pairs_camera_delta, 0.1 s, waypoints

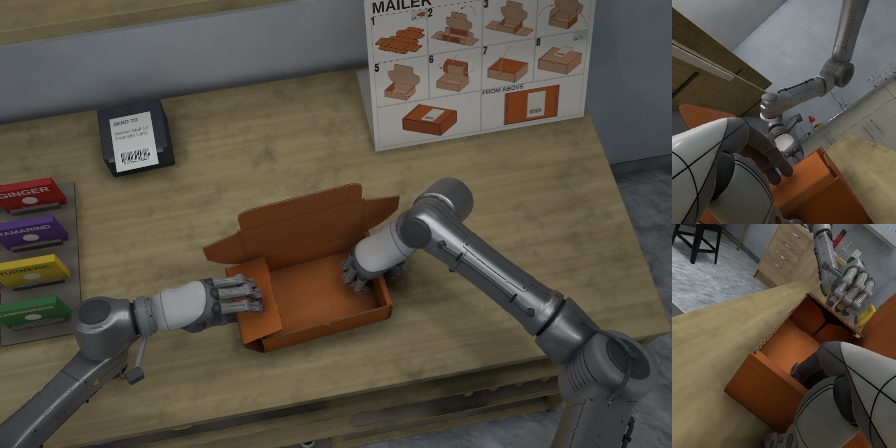R 71 101 1355, 0 40 91, -95 30 -13, 28, tips 15 29 134, 25 73 135, 6 73 135, -11 73 131. L -153 146 1272, 70 10 71, -66 47 58, 45, tips 14 -20 134, 25 -81 135, 6 -81 135, -11 -82 131. Base. Camera 1298, 0 -41 -91

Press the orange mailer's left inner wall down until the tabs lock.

R: position x=+0 y=+3 z=+5 rotation rx=-0.1 ry=+0.4 rz=-0.1 grip=+3 thumb thumb_x=+0 thumb_y=+1 thumb_z=-1 index index_x=+1 index_y=+6 index_z=+1 middle middle_x=+0 middle_y=-1 middle_z=+1 ring ring_x=+0 ring_y=+0 ring_z=+0 | L: position x=+20 y=-4 z=+5 rotation rx=-1.6 ry=-5.6 rz=+2.7 grip=-1 thumb thumb_x=+0 thumb_y=-1 thumb_z=+0 index index_x=+0 index_y=+1 index_z=+0 middle middle_x=+0 middle_y=+1 middle_z=+0 ring ring_x=+0 ring_y=+0 ring_z=+0 | base forward=+0 left=+0 turn_left=+0.0
